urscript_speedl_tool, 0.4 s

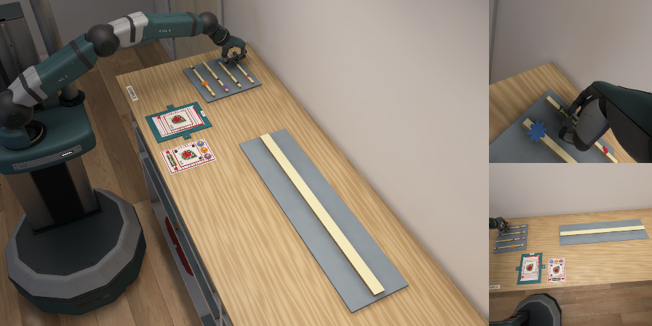R -34 1048 1503, 0 100 0, 86 0 52, 4, tips 18 32 106, 18 59 108, 6 43 72. Base. Camera 1063, 0 73 68, 100 0 0

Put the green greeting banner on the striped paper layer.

speedl(in_tool([0.000, -0.003, -0.005, 0.00, 0.00, 0.00]), a=5)
rq_move(252)
set_thumb([0.000, 0.000, 0.000])
set_index([0.000, 0.000, 0.000])
set_middle([0.000, 0.000, -0.006])
set_base([0.000, 0.000, 0.000])
